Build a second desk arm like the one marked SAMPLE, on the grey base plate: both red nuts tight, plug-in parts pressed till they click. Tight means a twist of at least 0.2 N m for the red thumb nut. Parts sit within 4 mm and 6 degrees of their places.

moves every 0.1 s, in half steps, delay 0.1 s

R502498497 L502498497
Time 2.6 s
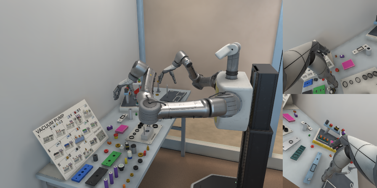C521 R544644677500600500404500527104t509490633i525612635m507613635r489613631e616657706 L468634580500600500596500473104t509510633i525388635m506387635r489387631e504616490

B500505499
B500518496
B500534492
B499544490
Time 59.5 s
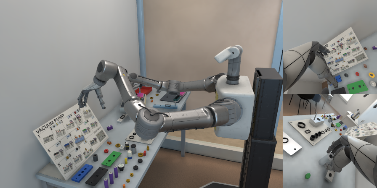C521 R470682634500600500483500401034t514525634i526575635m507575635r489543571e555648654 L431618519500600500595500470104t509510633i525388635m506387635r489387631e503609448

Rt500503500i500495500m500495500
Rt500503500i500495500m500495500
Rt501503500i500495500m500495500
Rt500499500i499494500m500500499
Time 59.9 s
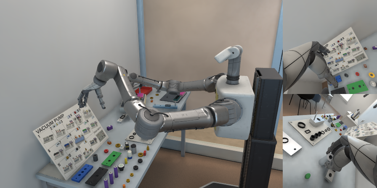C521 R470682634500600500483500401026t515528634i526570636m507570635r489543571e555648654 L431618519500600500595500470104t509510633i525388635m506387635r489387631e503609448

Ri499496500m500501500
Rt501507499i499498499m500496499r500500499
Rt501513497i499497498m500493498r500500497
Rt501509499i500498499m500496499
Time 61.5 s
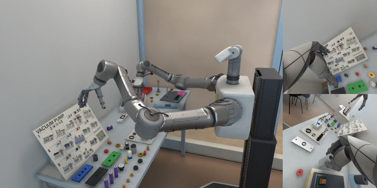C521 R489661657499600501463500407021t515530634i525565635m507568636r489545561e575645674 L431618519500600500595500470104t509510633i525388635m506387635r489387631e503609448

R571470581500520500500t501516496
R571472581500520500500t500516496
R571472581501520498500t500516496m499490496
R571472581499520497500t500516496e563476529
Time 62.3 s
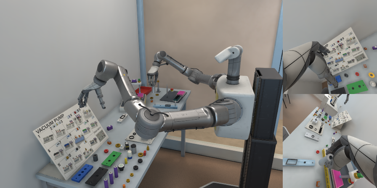C521 R519650692499600500437499422021t515530634i526565635m506568636r489547560e606638689 L431618519500600500595500470104t509510633i525388635m506387635r489387631e503609448

R570472578500522500500t500516496
R570472578500520500500t500516495
R572472579501520498500t500516495
R567476576501520498500t500516495
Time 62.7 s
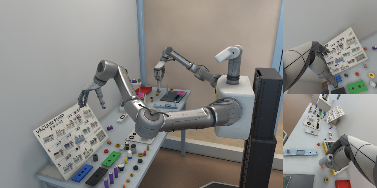C521 R533645709499600500426499433021t515530634i526565635m506568636r489547560e618633691 L431617519500600500595500470104t509510633i525388635m506387635r489387631e503609448

R560482568503518499500t499516496
R548492553503514499500t499516496
R537502538501510498500t499516496
R521510519501506498500t499516496
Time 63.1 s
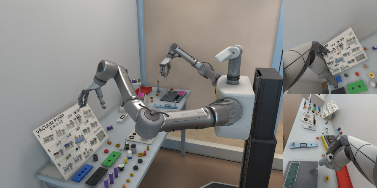C521 R545642724499600500418499443021t515530634i526565635m506568636r489547560e626628692 L431617519500600500595500470104t509510633i525388635m506387635r489387631e503609448

R508512506t499516496
Rt499516496
R502502497t499516496
Rt499516495
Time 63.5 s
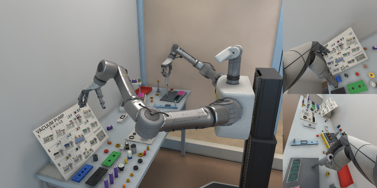C521 R548644727500600501416500445021t515530634i526565635m506568636r489547560e628629692 L431618519500600500595500470104t509510633i525388635m506387635r489387631e503609448

Rt499516495
Rt499516495
Rt499516496
Rt499516496
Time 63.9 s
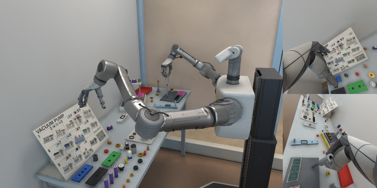C521 R548644727500600501417500445021t515530634i526565635m506568636r489547560e628629692 L431618519500600500595500470104t509510633i525388635m506387635r489387631e503609448

Rt498516496
R501496496t498516496
R500496493t498516496
Rt498516496i499494498
Rt498516495
Rt498516495
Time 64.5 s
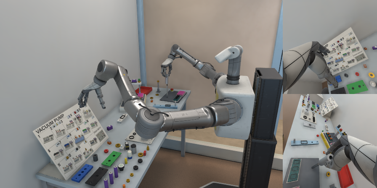C521 R548644726500600501417500445021t515530634i526565635m506568636r489547560e628629692 L431618519500600500595500470104t509510633i525388635m506387635r489387631e503609448

Rt498516495
R501498496t498516496
R502502494502500497500t498516496
R503508492t498516496
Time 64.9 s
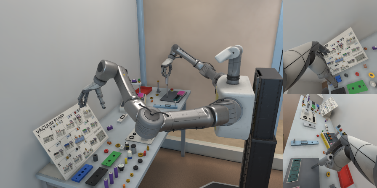C521 R548644726500600501417500445021t515530634i526565635m506568636r489547560e628629692 L431617519500600500595500470104t509510633i525388635m506387635r489387631e503609448

R502510494t498516496
R501512496t498516496
R502518497t497516496
R502518497t497516495
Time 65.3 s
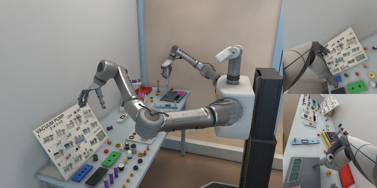C521 R548647726501600502417502445021t515530634i526565635m506568636r489547560e629630692 L431617519500600500595500470104t509510633i525388635m506387635r489387631e503609448

R502516497t497516495
R502514497t497516495
R502516497t497516496
R502526497t497516496
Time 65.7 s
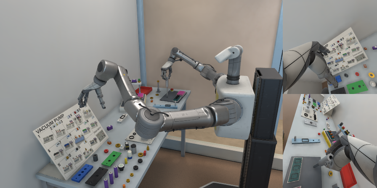C521 R548651726501600502417502445021t515530634i526565635m506568636r489547560e630633692 L431617519500600500595500470104t509510633i525388635m506387635r489387631e503609448

R502542497t497516496
R502554497t497516496
R499558497t497516496
R499560497t497516496
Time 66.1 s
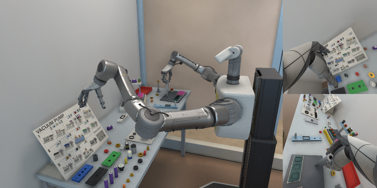C521 R548660726502600502417502445021t515530634i526565635m506568636r489547560e631637692 L431617519500600500595500470104t509510633i525388635m506387635r489387631e503609448

R502560497t497516495
R502556497t497516495
R502548497t496516495
R501536496t496516496
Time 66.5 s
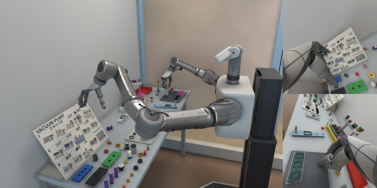C521 R548673726501600502417502445021t515530634i526565635m506568636r489547560e633644690 L431618519500600500595500470104t509510633i525388635m506387635r489387631e503609448

R501524496t496516496
R502510497t496516496
Rt496516496
Rt496516496
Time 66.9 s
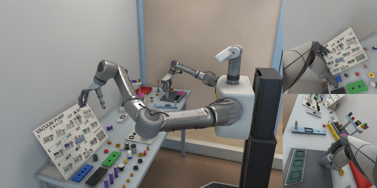C521 R548679726501600502417502445021t515529634i526565635m506567636r489547560e633647690 L431617519500600500595500470104t509510633i525388635m506387635r489387631e503609448

Rt496516496
Rt496516496
R501498496t498508498i500497499m500495498
Rt500500499i500499500m500499500
Rt500499500i500501500m500501500
hold
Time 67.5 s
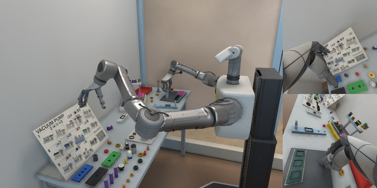C521 R548679726501600502417502445022t515528634i526565635m506568636r489547560e633647690 L431617519500600500595500470104t509510633i525388635m506387635r489387631e503609448

Rt500501500i500502500m500501500
Rt500499500i500502500m500502500
Rt499496500i500506500m500505500
Rt499492500i500511500m500509500r500498505
Ri500511500m500508500r500497507
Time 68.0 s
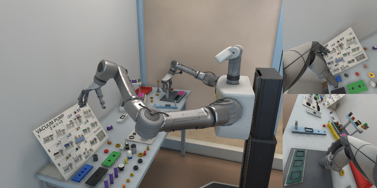C521 R548680725501600502417502445030t514525634i526570635m506572636r489547560e633647690 L431617519500600500595500470104t509510633i525388635m506387635r489387631e503609448

Rt500497500r500497507
Rt500501500r500499506
Rt500502500
R501492498t500502500r500500503
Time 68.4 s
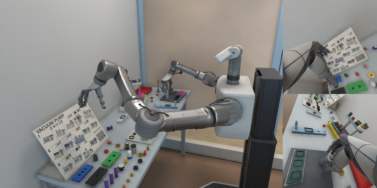C521 R548680725501600502417502445042t514521634i526579635m506579636r489543569e633647690 L431617519500600500595500470104t509510633i525388635m506387635r489387631e503609448

R502482497
R502464497
R501444498e493468507
R501428498
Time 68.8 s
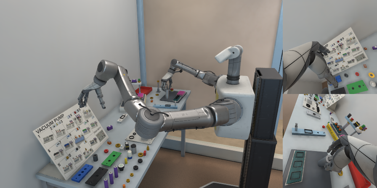C521 R548676725501600502417502445041t514522634i526579635m506579636r489543571e633646690 L431618519500600500595500470104t509510633i525388635m506387635r489387631e503609448

R502422497
R502428497
R502440497
R501454498
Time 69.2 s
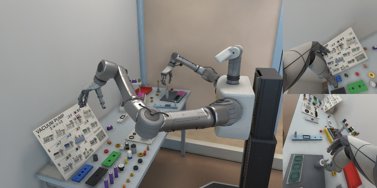C521 R548660725501600502417502445041t514522634i526579635m506579636r489543571e632638692 L431617519500600500595500470104t509510633i525388635m506387635r489387631e503609448

R501470498
R501484498
R502492497
hold
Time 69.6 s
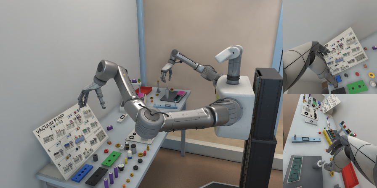C521 R548655726501600502417502445041t514522634i526579635m506579636r489543571e631634692 L431618519500600500595500470104t509510633i525388635m506387635r489387631e503609448

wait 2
Rt500499500i500502500m500500499
Rt499493501i498510502m499490494
Rt497481502i496521502m499473475
Rt496475500i493523500m500472459
Rt496476497i494521497m501481456
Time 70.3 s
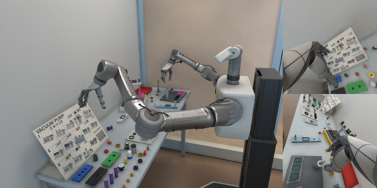C521 R548655725501600502417502445048t512514636i524591637m506565627r489543571e631634692 L431617519500600500595500470104t509510633i525388635m506387635r489387631e503609448

Ri497513497m500496474
Ri497507498m501498490
Rm500500495
Rt500499500i498500500
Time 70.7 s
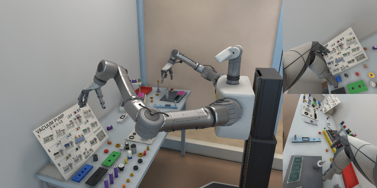C521 R548655725501600502417502445073t509491633i518612634m506548584r489543571e631634692 L431617519500600500595500470104t509510633i525388635m506387635r489387631e503609448

hold
hold
R499498484500504500500t501507501i500497501
R493498468501508498500t502511501i500493501
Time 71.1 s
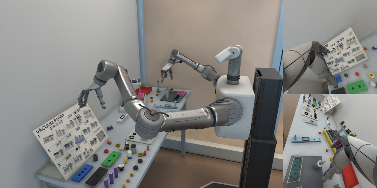C521 R548655725501600502417502445074t509490633i516612634m506547580r489543571e631634692 L431617519500600500595500470104t509510633i525388635m506387635r489387631e503609448

R485500441501516498500t502512501i500490501
R479500417500522500500t502511500i500490500
R475502400498526499500t502510497i500491500
R470502389498530499500t502511493i500490497
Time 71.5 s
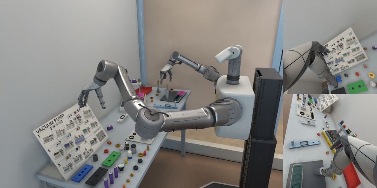C521 R545656715503600502411504454055t511503634i516601636m506547580r489543571e636636691 L431618519500600500595500470104t509510633i525388635m506387635r489387631e503609448

R471504385498532499500t503510490i500490493
R469504383498532499500t503510491i500490490
R469502383496530499500t501504495i500491491
R469502386496530499500i500496495
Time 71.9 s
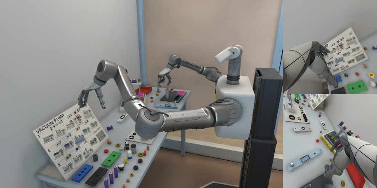C521 R539656695505600502404505472036t514516626i516589630m506547580r489543571e640637691 L431618519500600500595500470104t509510633i525388635m506387635r489387631e503609448

R469504386498530499500t500500499i500495498
R468504385498532499500
R469502386498532499500t500502500e426522497
R471502387498530499500t500503500e412530493
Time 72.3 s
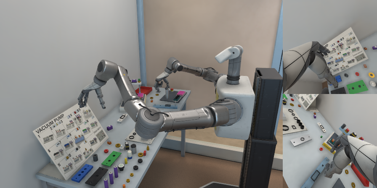C521 R531658668507600499400507498029t514519622i517580623m506547580r489543571e632638691 L431617519500600500595500470104t509510633i525388635m506387635r489387631e503609448

R469502386498530499500t500501501i500498500
R469502386497530498500t500504500i501494499m500500498r500500498
R469502386497530498500t500501500i500499500m500499500r500501500
R469504386498532499500t500502500i500502500r500500501e376492468
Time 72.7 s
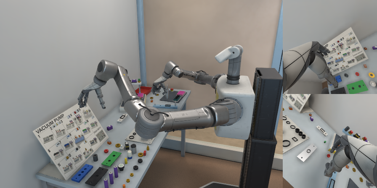C521 R525659645508600496402509520025t515521622i517577623m506547580r489543571e612643689 L431618519500600500595500470104t509510633i525388635m506387635r489387631e503609448

R469502386498532499500m500500501r500500501e381456468
R471502387498530499500e384438463
R471502387498530496500e382436452
R471502387498530496500e383432441
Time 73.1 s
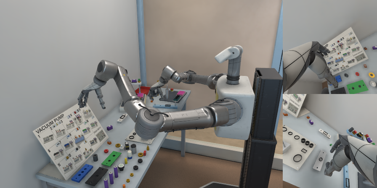C521 R518660621508599494410510542024t515523622i517579623m506547580r489543571e587636682 L431618519500600500595500470104t509510633i525388635m506387635r489387631e503609448

R470502389498532499500e388424430
R473504389498532499500e393424419
R473502389497530498500e403420408
R471502387497530498500e411416397
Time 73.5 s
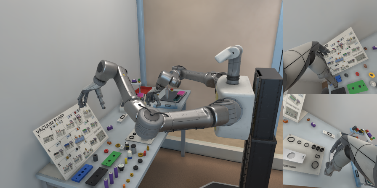C521 R511661598508599491422512561024t515523622i517579623m506547580r489543571e563621667 L431618519500600500595500470104t509510633i525388635m506387635r489387631e503609448

R470502389498532499500e421412386
R472502390498532499500e434410378
R472500390497530498500e447412373
R472500390497530498500e457422365
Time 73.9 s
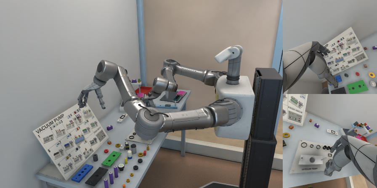C521 R504662574508599489438514577024t515523622i517579623m506547580r489543571e545602644 L431618519500600500595500470104t509510633i525388635m506387635r489387631e503609448

R472500390498530499500e463452364
R472502393498530499500e471468363
R473512396498530499500e478488370
R474522401497528501500
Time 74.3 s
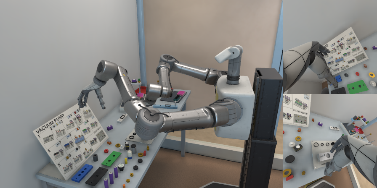C521 R498663551508599486457516589024t515523622i517579623m506547580r489543571e537590615 L431618519500600500595500470104t509510633i525388635m506387635r489387631e503609448

R478548412497524501500
R483574427496520502500
R485586438496518502500
R487582445498516503500
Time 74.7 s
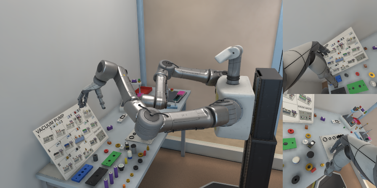C521 R492673531506599484474517595024t515523622i517579623m506547580r489543571e533596592 L431618519500600500595500470104t509510633i525388635m506387635r489387631e503609448

R490568452499514502500
R492554463499510502500
R497534476499506502500
R501520488
